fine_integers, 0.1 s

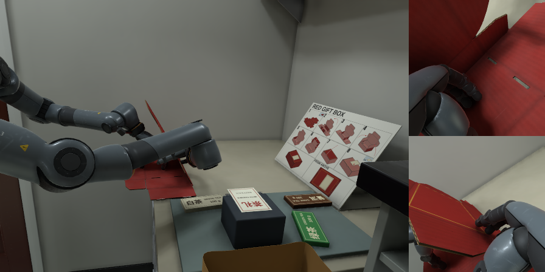R 596 142 951, -66 60 -44, 69 72 -5, 96, tips 17 -13 122, 29 106 123, 6 108 125, -18 107 121. L 548 253 879, 0 1 -100, -98 20 0, 63, tips 17 -7 123, 27 -86 125, 6 -87 125, -16 -87 121. Base. Camera 436 -698 1275, 30 91 -27, 95 -30 5
59581,14180,95066,-7932,-18972,-4271,9600,1686,-1295,12185,2910,10638,12334,560,10784,12471,-1800,10719,12127,54759,25321,87904,-19780,24320,144,6312,1715,-689,12346,2717,-8642,12488,560,-8660,12466,-1619,-8716,12109,0,0,0

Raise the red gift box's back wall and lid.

59175,13999,94474,-7600,-19297,-4024,9600,1682,-1267,12195,2880,10651,12334,560,10672,12497,-1801,10211,12274,54439,25359,86570,-20009,24518,534,6390,1721,-697,12347,2725,-8634,12497,560,-8745,12634,-1663,-8703,12109,0,2,-3
